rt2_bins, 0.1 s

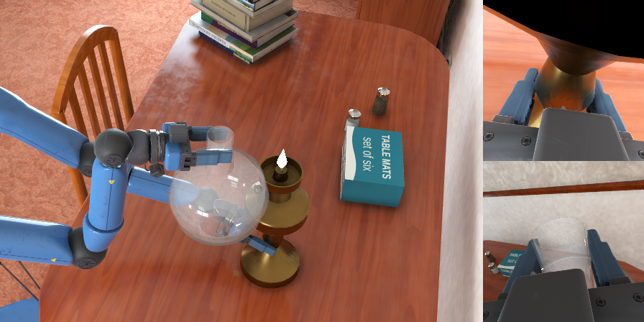R 714 -119 1437, 99 14 -10, 14 -99 0, 56. L 870 15 940, 86 -40 -30, -42 -91 0, 61. Camera 679 -1097 2389, 5 70 -71, 100 -3 4

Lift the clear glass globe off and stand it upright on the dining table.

0 126 126 110 128 128 127 111 128 128 128 128 128 128 116
